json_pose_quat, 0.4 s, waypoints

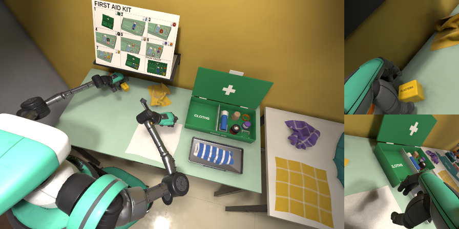R 517 -198 134, 8 -6 -100, 74 -66 10, 46, tips 15 16 124, 24 77 125, 6 77 125, -10 40 66, -21 39 59. L 676 224 55, 26 -5 -96, -95 18 -27, 43, tips 15 -7 124, 15 -86 125, 6 -43 74, -10 -40 66, -22 -39 59. Base. Camera 119 -376 1019, 45 18 -87, 45 -89 5
{"right": {"position": [0.517, -0.198, 0.134], "rotation": [0.044, 0.911, 0.409, 0.023], "gripper": 0.046, "thumb": [0.015, 0.016, 0.124], "index": [0.024, 0.077, 0.125], "middle": [0.006, 0.077, 0.125], "ring": [-0.010, 0.040, 0.066], "little": [-0.021, 0.039, 0.059]}, "left": {"position": [0.676, 0.224, 0.055], "rotation": [0.087, -0.634, 0.762, -0.103], "gripper": 0.043, "thumb": [0.015, -0.007, 0.124], "index": [0.015, -0.086, 0.125], "middle": [0.006, -0.043, 0.074], "ring": [-0.010, -0.040, 0.066], "little": [-0.022, -0.039, 0.059]}, "base": [0.000, 0.000, 0.000]}

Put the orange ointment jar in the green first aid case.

{"right": {"position": [0.517, -0.197, 0.134], "thumb": [0.015, 0.015, 0.124], "little": [-0.021, 0.039, 0.060]}, "left": {"position": [0.678, 0.224, 0.031], "rotation": [0.088, -0.634, 0.761, -0.104], "little": [-0.022, -0.040, 0.059]}}
